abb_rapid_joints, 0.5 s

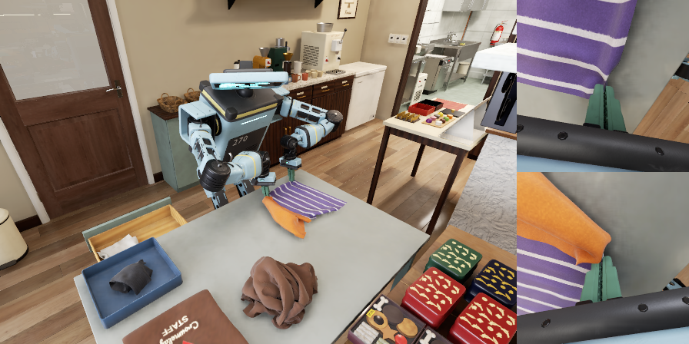R joints 104 29 -107 133 58 -78 167, 322 -72 825, 14 10 -99, -84 -52 -17, 2. L joints 100 38 -106 140 54 -86 19, 308 136 825, 17 0 -99, -98 -6 -17, 2. Torso joints 425. Base. Camera 1114 -904 1649, -61 60 -51, 70 72 0
T_ROB_R: MoveAbsJ [103.7,29.2,-107.0,132.9,58.0,-77.6,167.1], vmax, fine, tool0;
T_ROB_R: g_MoveTo 2.2;
T_ROB_L: MoveAbsJ [100.2,38.3,-106.3,140.1,54.0,-85.9,19.4], vmax, fine, tool0;
T_ROB_L: g_MoveTo 1.8;
Set_torso [424.9];
Set_base [0.0,0.0,0.0];

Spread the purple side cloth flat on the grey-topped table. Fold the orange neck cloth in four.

T_ROB_R: MoveAbsJ [104.5,29.5,-106.2,133.8,59.6,-78.4,167.1], vmax, fine, tool0;
T_ROB_R: g_MoveTo 29.5;
T_ROB_L: MoveAbsJ [100.3,38.2,-106.4,139.9,54.1,-86.1,19.3], vmax, fine, tool0;
T_ROB_L: g_MoveTo 1.6;
Set_base [0.1,-0.1,0.0];
